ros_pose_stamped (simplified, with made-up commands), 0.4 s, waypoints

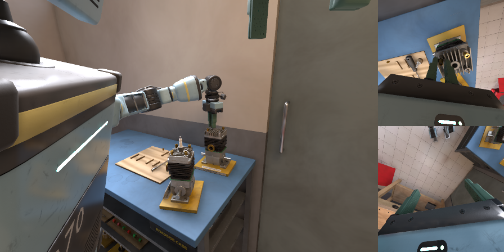R 358 -75 534, 0 0 -100, 0 100 0, 110. L 466 614 214, -1 0 -100, 34 -94 -1, 17. Base. Camera 236 -255 489, 12 95 -30, 99 -14 -4
right_pose: {position: {x: 0.3577, y: -0.0748, z: 0.5336}, orientation: {x: 0.000, y: -1.000, z: 0.000, w: 0.000}}
right_gripper: {position: 0.1100}
left_pose: {position: {x: 0.4656, y: 0.6143, z: 0.2141}, orientation: {x: -0.985, y: -0.174, z: 0.004, w: 0.003}}
left_gripper: {position: 0.0173}
base: {forward: 0.0000, left: 0.0000, turn_left: 0.000}

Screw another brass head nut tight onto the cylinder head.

right_pose: {position: {x: 0.3578, y: -0.0747, z: 0.5334}, orientation: {x: 0.000, y: -1.000, z: 0.000, w: 0.000}}
left_pose: {position: {x: 0.4655, y: 0.6143, z: 0.2132}, orientation: {x: -0.932, y: -0.362, z: 0.000, w: 0.003}}
base: {forward: -0.0001, left: 0.0001, turn_left: 0.000}
